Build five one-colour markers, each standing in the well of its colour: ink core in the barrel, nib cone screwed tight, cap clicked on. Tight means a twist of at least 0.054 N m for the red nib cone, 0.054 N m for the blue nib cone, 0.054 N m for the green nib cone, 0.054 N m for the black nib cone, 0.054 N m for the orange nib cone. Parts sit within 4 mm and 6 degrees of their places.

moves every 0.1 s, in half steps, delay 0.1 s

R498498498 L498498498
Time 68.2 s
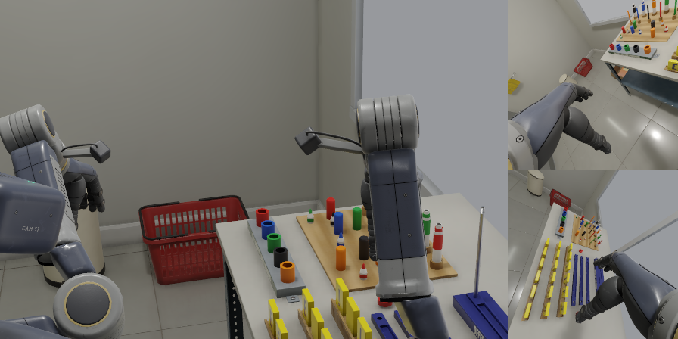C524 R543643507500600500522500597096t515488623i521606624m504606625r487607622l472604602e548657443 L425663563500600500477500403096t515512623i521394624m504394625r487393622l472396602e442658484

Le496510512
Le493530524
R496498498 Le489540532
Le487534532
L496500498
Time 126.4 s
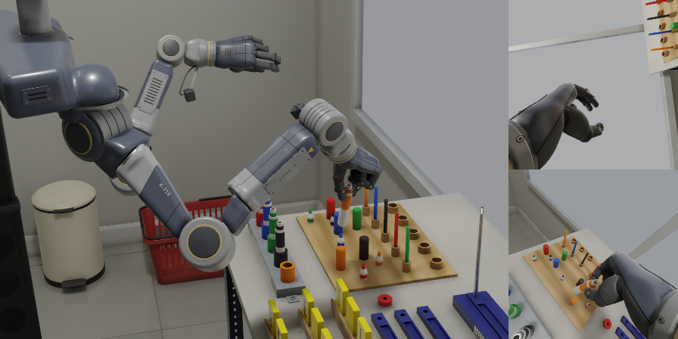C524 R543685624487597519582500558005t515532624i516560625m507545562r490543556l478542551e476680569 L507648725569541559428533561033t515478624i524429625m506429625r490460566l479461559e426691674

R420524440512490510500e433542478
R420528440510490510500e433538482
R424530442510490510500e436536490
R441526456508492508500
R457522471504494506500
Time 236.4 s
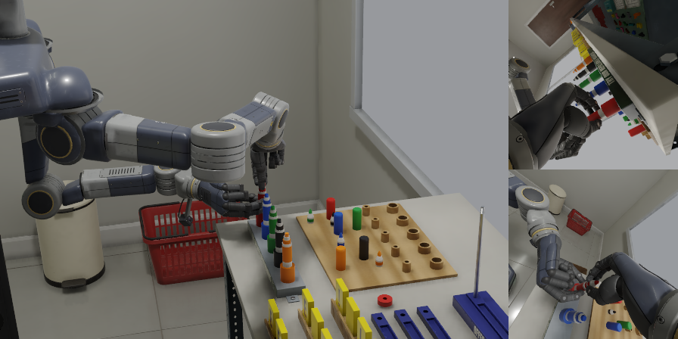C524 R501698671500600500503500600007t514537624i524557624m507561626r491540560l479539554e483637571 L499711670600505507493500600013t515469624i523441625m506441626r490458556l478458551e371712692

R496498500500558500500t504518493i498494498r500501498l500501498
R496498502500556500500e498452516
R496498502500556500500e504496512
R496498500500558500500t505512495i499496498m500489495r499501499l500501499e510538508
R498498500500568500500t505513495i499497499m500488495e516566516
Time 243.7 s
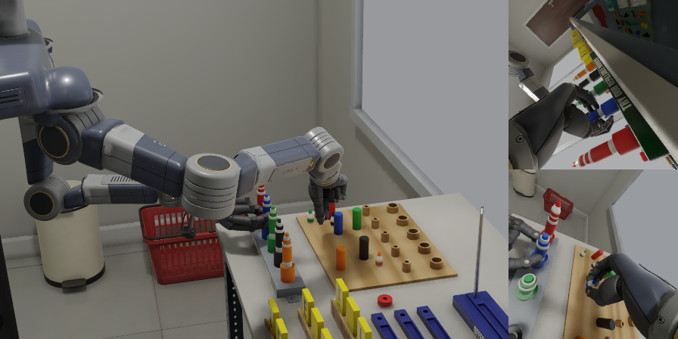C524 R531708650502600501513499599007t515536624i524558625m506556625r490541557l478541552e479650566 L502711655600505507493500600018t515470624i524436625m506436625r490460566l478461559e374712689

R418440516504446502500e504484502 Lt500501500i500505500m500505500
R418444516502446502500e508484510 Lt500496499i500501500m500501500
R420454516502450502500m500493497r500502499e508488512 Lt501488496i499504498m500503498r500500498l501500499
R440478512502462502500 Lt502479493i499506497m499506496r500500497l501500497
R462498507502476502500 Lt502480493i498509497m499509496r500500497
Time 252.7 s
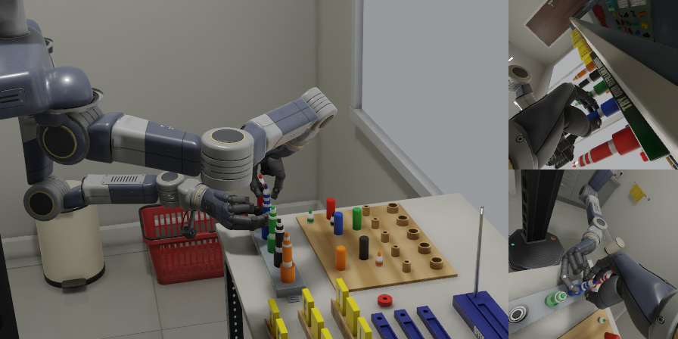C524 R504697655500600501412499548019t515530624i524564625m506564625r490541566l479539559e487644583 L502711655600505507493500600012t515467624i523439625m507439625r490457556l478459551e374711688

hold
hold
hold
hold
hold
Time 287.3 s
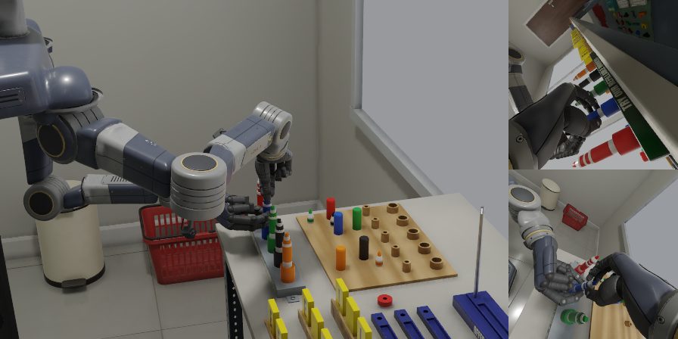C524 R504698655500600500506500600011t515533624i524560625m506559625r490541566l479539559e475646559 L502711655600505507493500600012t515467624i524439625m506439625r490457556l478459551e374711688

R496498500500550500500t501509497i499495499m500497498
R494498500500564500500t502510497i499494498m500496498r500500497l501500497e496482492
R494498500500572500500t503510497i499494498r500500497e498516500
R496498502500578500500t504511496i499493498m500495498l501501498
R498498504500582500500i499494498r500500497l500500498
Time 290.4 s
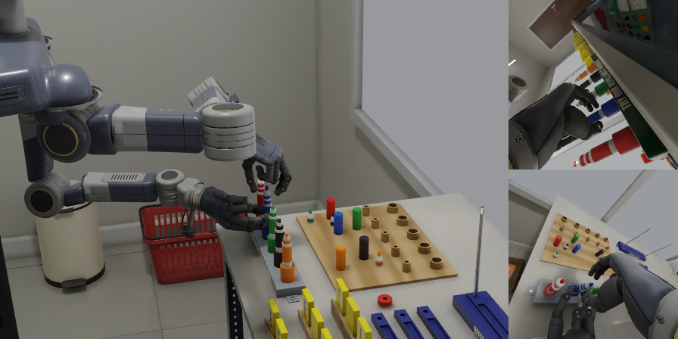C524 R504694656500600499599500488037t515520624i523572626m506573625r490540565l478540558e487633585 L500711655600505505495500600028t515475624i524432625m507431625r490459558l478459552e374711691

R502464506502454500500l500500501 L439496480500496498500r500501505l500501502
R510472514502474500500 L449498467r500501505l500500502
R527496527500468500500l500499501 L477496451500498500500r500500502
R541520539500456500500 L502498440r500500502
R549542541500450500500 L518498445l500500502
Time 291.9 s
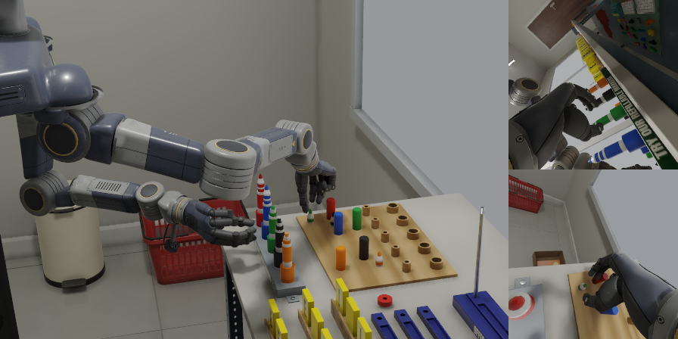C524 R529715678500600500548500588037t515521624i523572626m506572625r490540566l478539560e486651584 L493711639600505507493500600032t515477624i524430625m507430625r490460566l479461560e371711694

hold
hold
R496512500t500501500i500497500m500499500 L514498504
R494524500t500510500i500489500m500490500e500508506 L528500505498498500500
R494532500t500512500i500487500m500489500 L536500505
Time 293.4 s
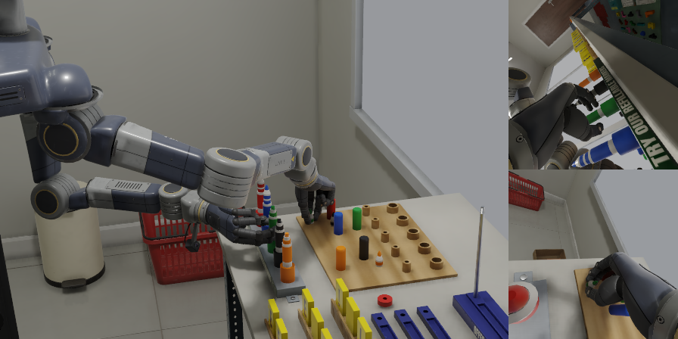C524 R528724678500600500548500588007t515535624i524557625m507558625r490540562l479539556e485655585 L505711640600505508492500600032t515477624i524430625m507430625r490460566l479461560e379710686

Rr500500497l500500498
R496486498500498500500t502516494i498492497m499492496r500501497l500500498 Lt500494500i500505500m500504500
R492466490500492500500t502517494i498491497l500500498
R483446474500480500500t502518494m500491496r500501498l500501498 Lt500495500i500505500m500504500
R469434453500464502500e488482448 Lt500495500i500505500m500504500
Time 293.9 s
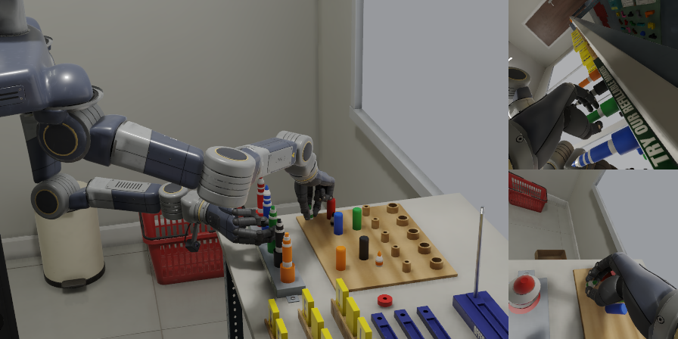C524 R527719676500600500544500590006t515536624i524556625m506557625r491540558l479540553e485654584 L505711640600505508492500600023t515472625i524434625m507433625r490460566l479461560e379710686

R460432437500452504500r499501499l500501499e482488442 Lt500496500i500505500m500504500
R458434431500446504500e478492445 Lt500496500i500505500m500504500
R456436429500444504500t501515494m499491496r499501499l500501499e481490455 Lt500495500m500504501
R454438427498442504500t501514495m499492496r500501499 Lt500500499i499500500m500504501
R454442425498440504500t501513495i497492497r500502499 Lt500495498i499503499m500501499
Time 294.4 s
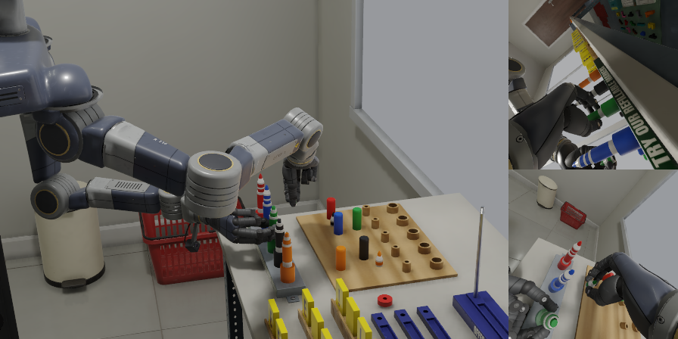C524 R517702658498600500498500600006t515536624i525556625m506557625r490542556l478541551e480650569 L505711640600505508492500600015t515469625i524439626m507438626r490460566l479461560e379710686

R454448425498440504500m500493497 Lt501487496i499507498m499504497r500500498l500500498
R460464437498450502500t501514495e491484480 Lt502480494i499510497m499507496r500500497
R471490457498466502500t502517494i498491496m500492496 Lt502480493i498511496m499509496r500500497l501500497
R481504477498480502500t502518494 Lr500500497
R492504490498490502500m500491496 Lr500500497l501499497
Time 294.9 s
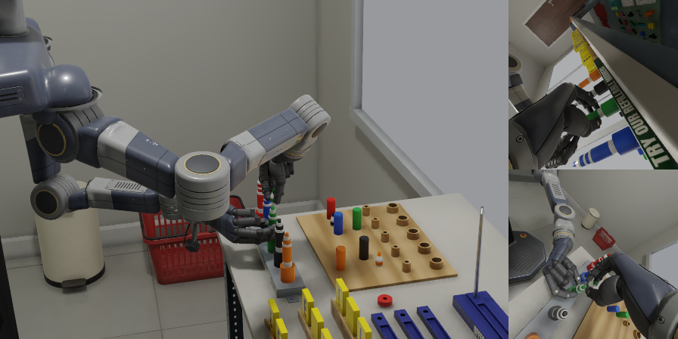C524 R507693641497600497455501589007t515535624i523556625m505557625r490543556l478542551e476648561 L505711640600505508492500600012t515466624i524439626m506439625r490460563l479461557e379710686

Li498511496r500500497
Ri499490497 Lr500500497l500500498
Lr500500497l500500498
hold
Rt501516494i497491496m500492496
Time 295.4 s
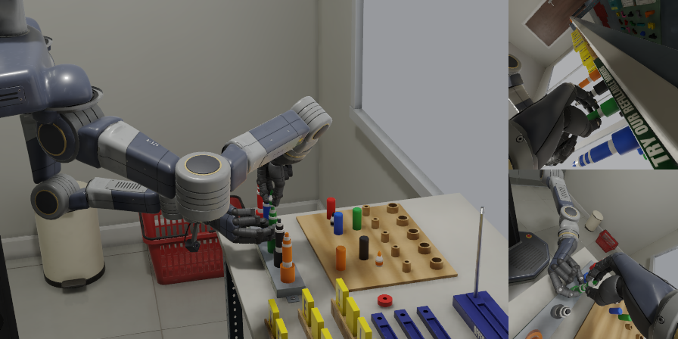C524 R507694641497600497453501588006t515536624i525556625m506557625r490543556l478542551e476648562 L505711640600505508492500600012t515466624i523439626m506439625r491460559l479460553e379710686

Rt501514495i497492497 Lr499499498l500499498
Rt501512496i498493497m500493497
R498500500502500500500
R498506498506500502500m500494497 Lr500498499l500499499
R498508498508500504500
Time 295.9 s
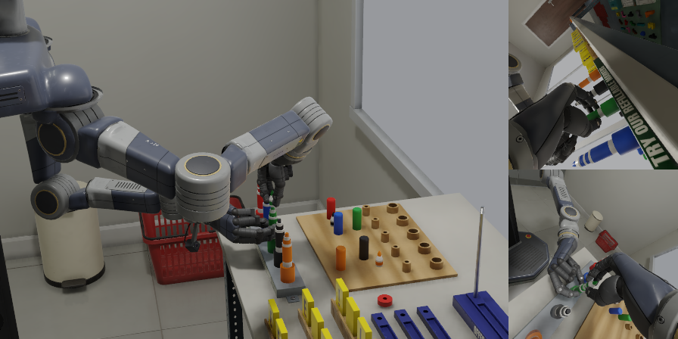C524 R507694641496600498453500588007t515535624i524556625m506557625r490543556l478542551e476648561 L505711640600505508492500600012t515466624i523439626m506439625r490459557l478459551e379710686

R498508498
R498506500500494500500
R498504500500486498500
R496502502500474500500
R496502502498462500500e525488537 Lt501482494m500510496r500499500
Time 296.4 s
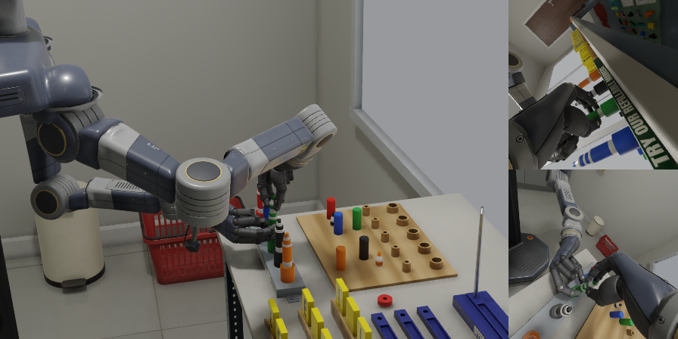C524 R507696640495600501446497584007t515535624i524556625m506557625r490543556l478542551e476651562 L505711640600505508492500600012t515466624i523439626m506439625r490458556l478458551e379710686

R498502502498450498500
R498502502500442500500
R498502502500442500500
R498502500498446498500e524482551
R498504500498456498500
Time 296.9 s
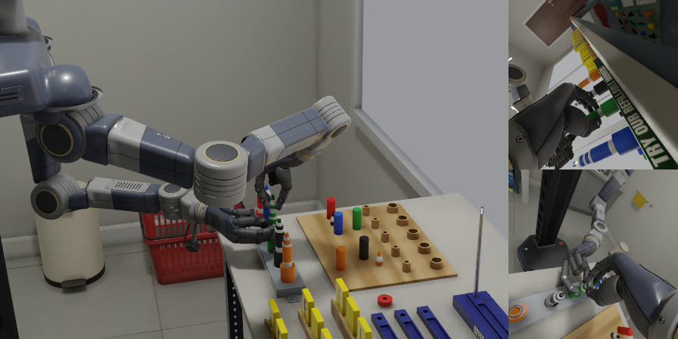C524 R507696641496600499413497548007t515535624i524556625m506557625r490543556l478542551e483648575 L505711640600505508492500600012t515466624i523439625m506439625r490457556l478458551e379710686

R498504500498468500500
R496502500498480500500
hold
hold
hold
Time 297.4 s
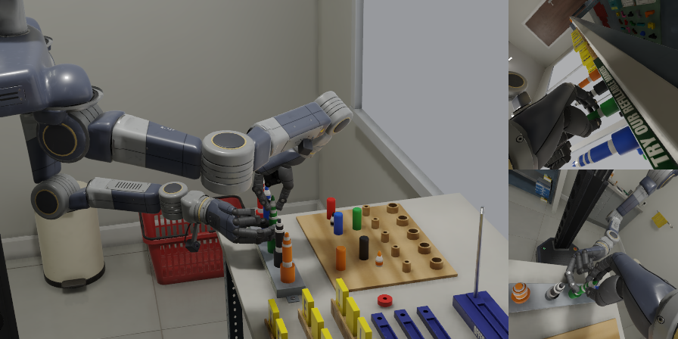C524 R507697640496600497404497529007t515535624i524556625m506557625r490543556l478542551e486646582 L505711640600505508492500600012t515467624i523439625m506439625r490457556l478458551e379710686

hold
R498500502496510496500
R500500502492526494500
R500500498494560496500e485504454
R500500496498592498500
R498500494500606500500e453518407
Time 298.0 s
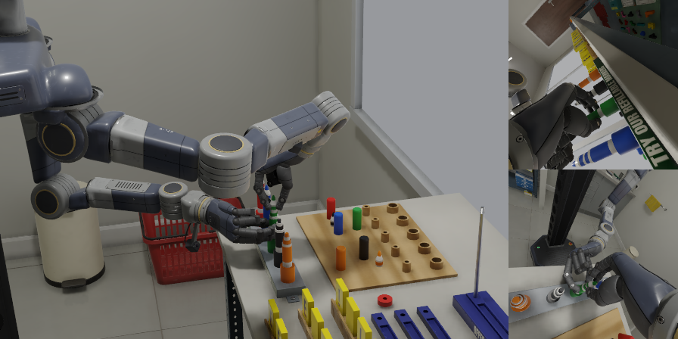C524 R507697641497600493414501551007t514535624i524556625m506558625r490543556l478542551e484646576 L505711640600505508492501600012t515467624i523439625m506439625r490457556l478458551e379710686

R498500496500610500500t503513496i498494498
R496500498500612500500e437510412
R496500500500608500500
R496498500500598500500e450470437
R496500500500588500500e465450455
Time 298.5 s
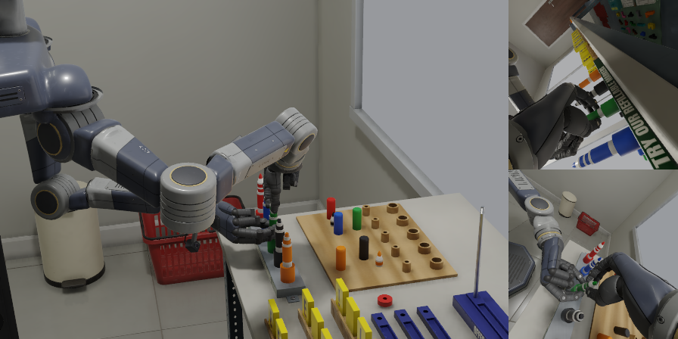C524 R507697640492600498499502600007t514535624i524556625m506558625r490543556l478542551e469649553 L505711640600505507493500600012t514467624i523440625m507439625r490457556l478458551e379710686

R494500500500580498500
R494500500500574498500e488438484
R494500500500568500500e500440496
R494500500500566502500
R496500502500570502500
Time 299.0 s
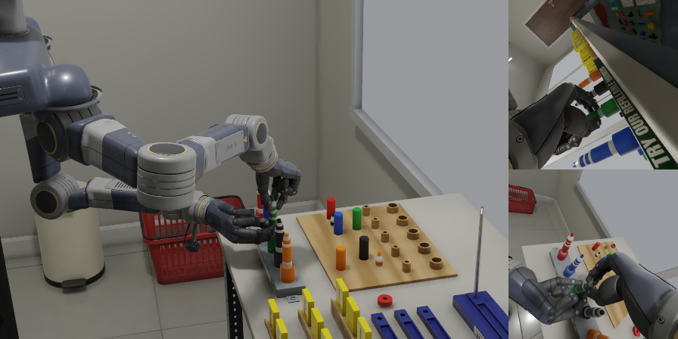C524 R506697640494600504568501574007t515535624i523556625m506558625r490543556l478542551e464634546 L505711640600505507493500600012t514466624i523440625m507439625r490457556l478458551e379709686

R496500502500574500500
R496500504500580500500e543514545
R496500504500594500500
R496500504500604500500e569520594
R498500504500610500500
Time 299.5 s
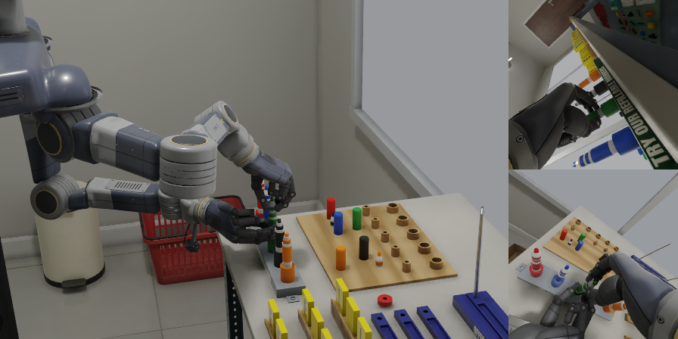C524 R506697640498600508600501507007t515535624i523556625m506558625r490543556l478542551e474636556 L505711640600505508492500600012t514467624i523440625m507439625r490457556l478458551e379710686

R498500504498610502500e559500616
R496502502498610504500e545450617 Li499511497m499510495
R496500502498600502500e529428601
R496498502498560500500e512452562
R498498500500520500500
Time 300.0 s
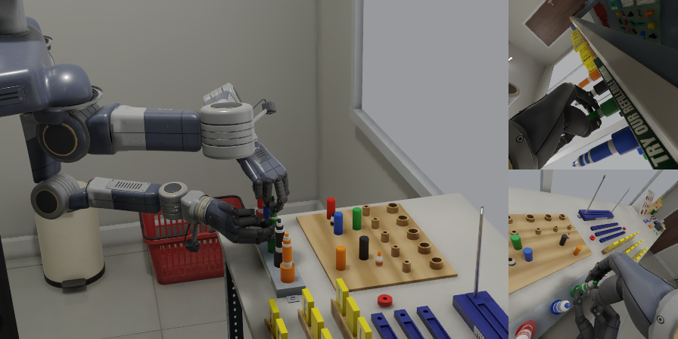C524 R507697641506600506559501419007t515535624i523556625m506558625r490543556l478542551e487630585 L505711640600505508492500600012t515467624i524440626m506439625r490457556l478458551e379710686

hold
hold
R498498504494494506500t503510497i499495498m500495498e500482516
R496498506488486512500t501503499i500499499m500499499e501470522
R496498506490472508500t500499500i500501500m500501500 L496498502
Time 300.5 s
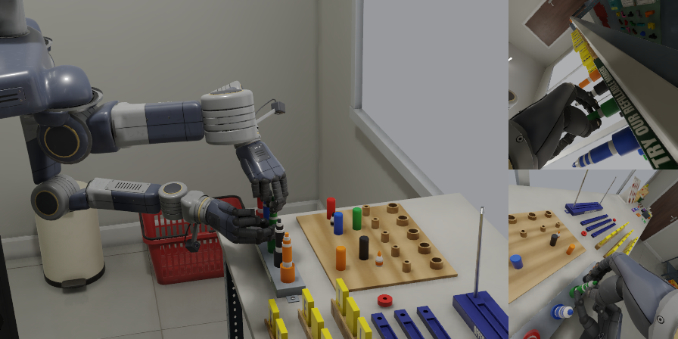C524 R507697640504600504553501415007t515535624i523556625m506558625r490543556l478542551e488626588 L505711640600505508492500600012t515467624i524440626m506439625r490457556l478458551e379710686

R496500502496456502500t499498500i500502500m500503500e493480482
R496500500500430500500t499497500i500503500m500504500
R494498498502406500500t500496500i500504500m500504500
R494498498502398500500t500497500i500504500e465498401
R496498498500396500500i500504500m500502500r500499502l500499501e455528385
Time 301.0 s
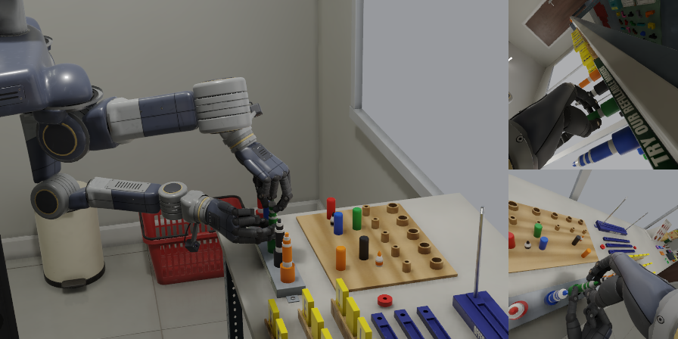C524 R506697641500600500590500456015t514531624i524560625m506562625r490543556l478542551e484620580 L505711640600505508492501600012t515467624i524440626m506439625r490457556l478458551e379710686

R498498500500394500500r500498506l501498505
R498498500502398500500r500499504l500499504
R498496500502412500500r500499506l500499503
R498498500502426500500r500499505l500500502
R500498500502434500500
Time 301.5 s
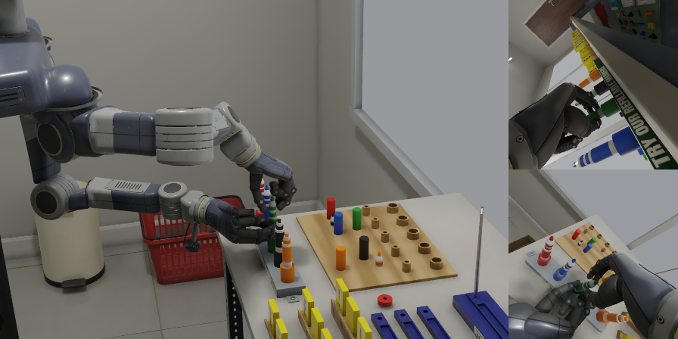C524 R506697640499600499588501548020t515529624i524564625m506564625r490541561l478540555e470622554 L505711640600505508492500600012t515467624i524440626m506439625r490457556l478458551e379710686

R502498498502438500500l501500502
R502498498500442498500r500500501
R500498500500444498500l500500502
R500498500500440500500l500500502
R498498500500432500500
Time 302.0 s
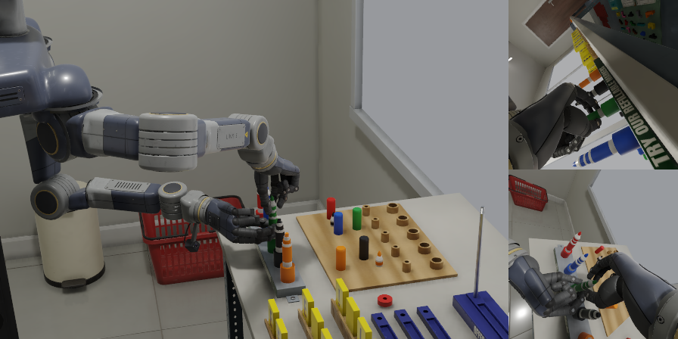C524 R506697640500600499547501588020t515529624i524564625m506564625r490540566l479539558e465624548 L505711640600505508492500600012t515467624i524440626m506439625r490457556l478458551e379710686

R498498502500424500500
R498500502500416500500e533554533
R498500502500404498500
R500498504500396498500e556522572
R500500502500394500500
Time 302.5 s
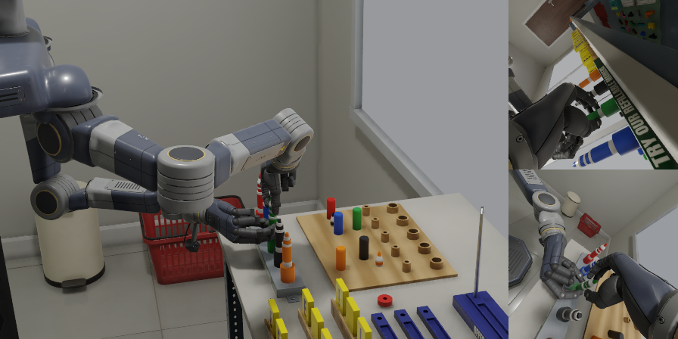C524 R507697640500600500473500596020t515529624i524564625m506564625r490540566l478539559e472641554 L505711640600505508492500600012t515467624i524440626m506439625r490457556l478458551e379710686

R498498502498394500500e555498594
R494498504498394498500e549488599
R494498504498416498500
R496498502498458500500
hold
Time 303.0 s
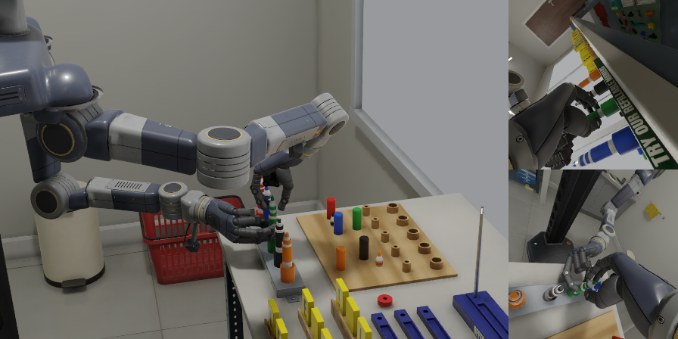C524 R507697641500600501406500534020t515529624i524564625m506564625r490540566l478539559e485641578 L505711640600505508492501600012t515467624i524440626m506439625r490457556l478458551e379709686

hold
hold
R498500500t500505500i500496500m500496500
R498500500500504498500
R498498500500510498500i500496500
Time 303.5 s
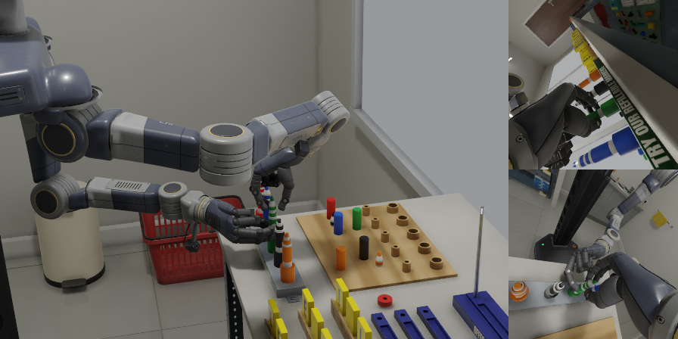C524 R507697641500600500404500529018t515530624i524563625m506563625r490540566l478539559e486641579 L505711640600505508492500600012t515467624i524440626m506439625r490457556l478458551e379709686

R498498500500514500500t500504500i500496500m500496500e500496494
R498498500500522500500t501503499i500499500m500499500 Lt502482494i498511495
R498498500500536500500t501507498i499498499m500498499r500500498l500500498
R498500498500566500500t502512496i499495498m499496498r500500497l501500497e474510443
R498500496500592498500t501510496i499495498m499495497r500500497e460504419
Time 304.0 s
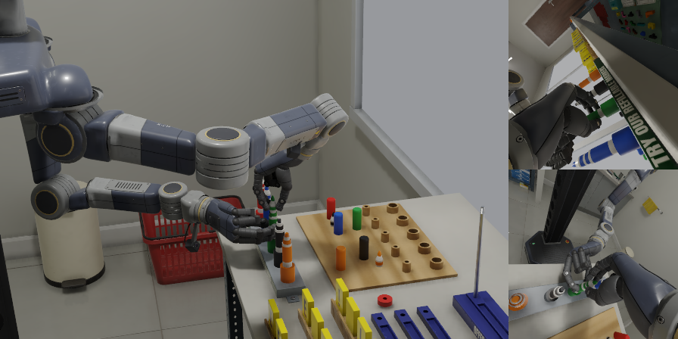C524 R507697641500600500412500547010t515535624i524560625m507560625r490540565l478539559e484641574 L505711640600505508492501600012t515467624i524440625m506440625r490457556l478458551e379710686

R496498496500604498500t501510497i499494498m500493497r500500497l501501498
R494498498502606500500i498493498r500500497l500500498e444492418
R496498500502602500500m500494498l500500498
R496498500500598498500t502510497i499494498r500500497l500500498e454454447
R496498502500584498500e467426467
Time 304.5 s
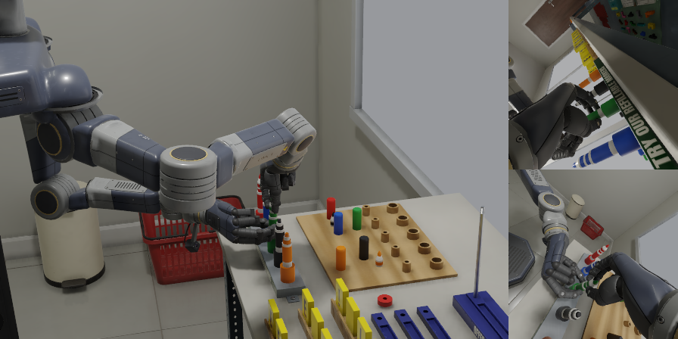C524 R507697640500600500487500599008t514536624i524559625m506559624r490540561l479540555e470640552 L505711640600505507492500600012t515467624i524440625m506440624r490457556l478458551e379710686

R494498502500566498500r500501497l500501498
R496498500500558500500
R496498500500558500500e496450506
R494500502500558500500r500501499l500501499e502486504
R494498502502558500500
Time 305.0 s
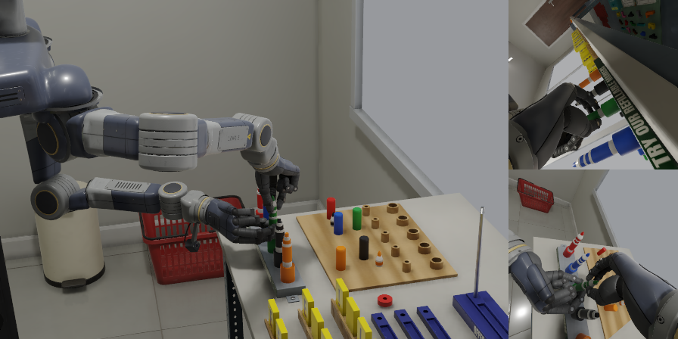C524 R506697640500600499551501586007t515536624i524559625m506559625r490541557l478541552e465621549 L505711640600505507493500600012t515467624i524440625m506440624r490457556l478458551e379710686

R496498502500558500500
R498498502500564500500r499501499l500500499
R498498504500576500500
R498498504500586498500
R498498506500596498500e562520580
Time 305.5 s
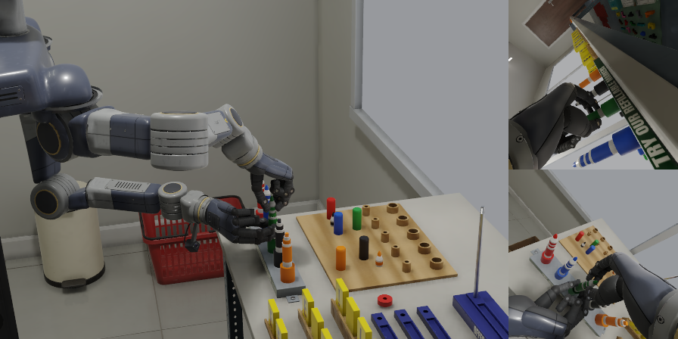C524 R506697640499600500591501541007t514536624i524559625m506559625r490542556l478542551e471624554 L505711640600505508492500600012t515467624i524440625m506440624r490457556l478458551e379710686

R498498506500604500500
R500498504498606500500e557522606
R498500504498606500500e545516603
R498500502498608500500e531484603
R498500500498600502500e517454592
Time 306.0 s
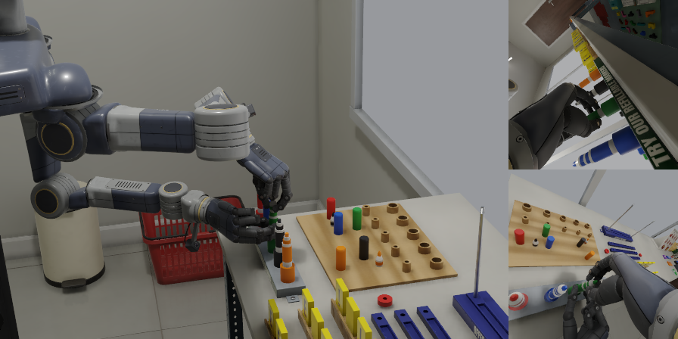C524 R506697641501600500586500448007t514536624i524558625m506559625r490542556l478542551e486630579 L505711640600505508492501600012t515467624i524440625m506440624r490457556l478458551e379709686

R500496500500562500500e506464554
R498496500500522500500
hold
R498498500
R498498502500498500500t502508498i499496499m500496499
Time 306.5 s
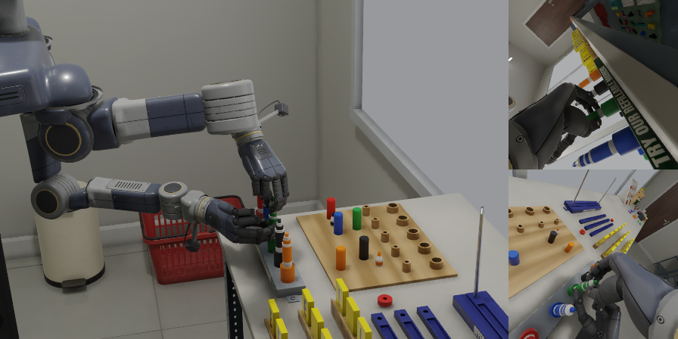C524 R506697641500600500552500414007t514536624i524558625m506558624r490542556l478542551e488624591 L505711640600505508492500600012t515467624i524440625m506440624r490457556l478458551e379710686

R498498502500494500500t501503499i500499499m500499499
R498498500500486500500t500499500i500501500m500501500
R498498500500474500500t500498500i500502500m500502500
R496498500500458500500t500497500i500503500m500503500e491478478
R496500500500430500500i500503500m500503500
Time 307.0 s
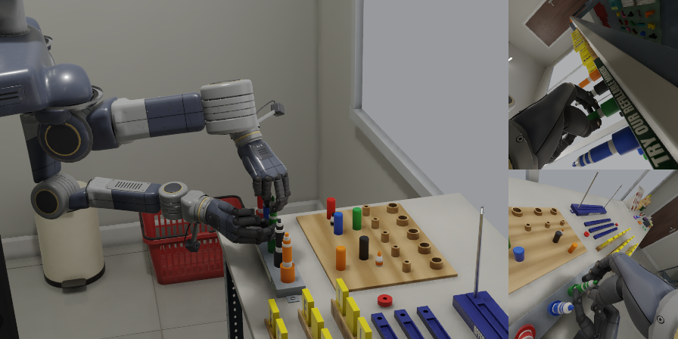C524 R507697641500600500561500421011t514534624i524560625m506560625r490542556l478542551e487623589 L505711640600505508492500600012t515467624i524440625m506440624r490457556l478458551e379710686

R494498500500406500500
R494498500500396500500e467502401
R496498498500396500500t500499500r500499501l500499501e457530383
R496498498502396500500t500498500i500501500m500501500r501497503 Lt501481494m500508497
R498498500502396500500r500498506l501498505
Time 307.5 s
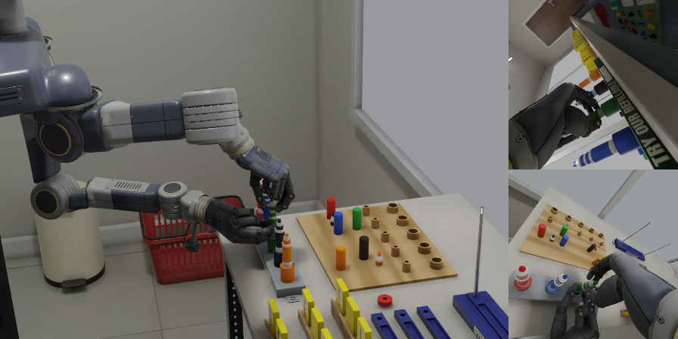C524 R506697641500600499600500494016t514532624i524562625m506563625r490542556l478541551e480622568 L505711640600505508492500600012t515467624i524440625m506440624r490457556l478458551e379710686

R498498500500410500500l501499504e446502430
R498498500502426500500t501499500r500500503e459508451
R500498500502432500500r500500502l501499503
R502498498502436500500i499501500r500500502
R502498500500440500500r500500502l501499503
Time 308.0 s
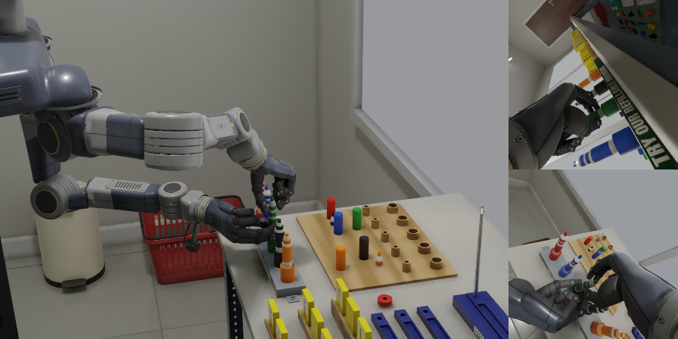C524 R506697640500600499572501569019t515529624i524563625m506564625r490540562l479539556e466622550 L505711640600505508492500600012t515467624i524440625m507440625r490457556l478458551e379710686

R500498500500442498500r500500502l500500502
R498498500500438498500r500500502e502556492
R498498500500430500500
R498498502500422500500e523568517
R498500502500412500500
